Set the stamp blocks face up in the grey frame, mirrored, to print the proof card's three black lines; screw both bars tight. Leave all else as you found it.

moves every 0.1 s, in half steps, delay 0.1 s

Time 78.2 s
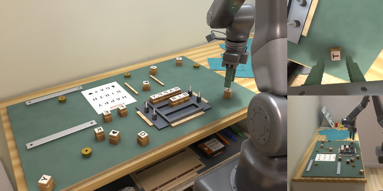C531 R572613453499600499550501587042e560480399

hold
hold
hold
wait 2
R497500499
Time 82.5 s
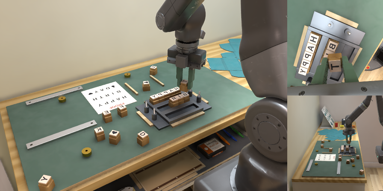C531 R531607440500600500584500446026e543476384

R447518481501550502500
R468522489501526502500
R487516495
hold
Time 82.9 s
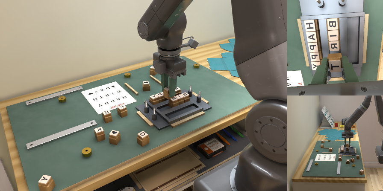C531 R517611435501600500553500415026e536478384

R501498497
hold
hold
hold
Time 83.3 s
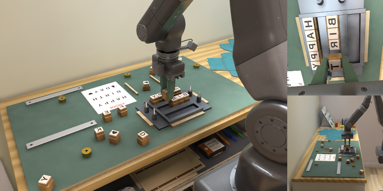C531 R516612435500600501551501414026e535478385

R503500501
hold
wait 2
R503514496500502500500
R503528496
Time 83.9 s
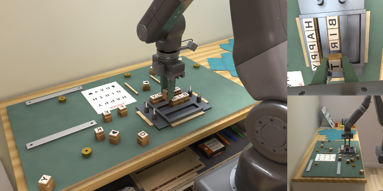C531 R516612435500600501551501414026e535478385

R501532497
R502528499
R502522499
R502516499
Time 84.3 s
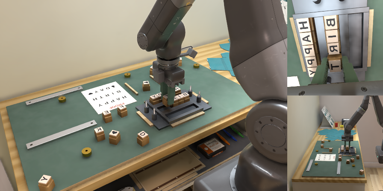C531 R516619435500600500550500414026e532481389

R502512499
R504510500
R504508500
R504504500
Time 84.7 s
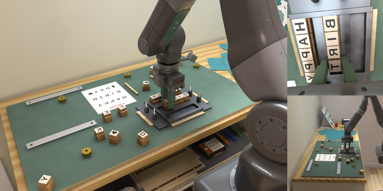C531 R516622435500600501550500414026e530482392

hold
hold
R502500499500500500510
R502500499500500500509
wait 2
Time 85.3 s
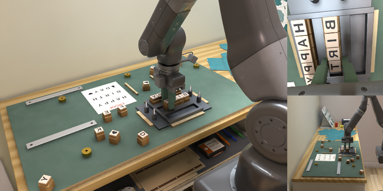C531 R517623435500600500551500414026e530483392

hold
hold
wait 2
R501480497
R500460500500500500507
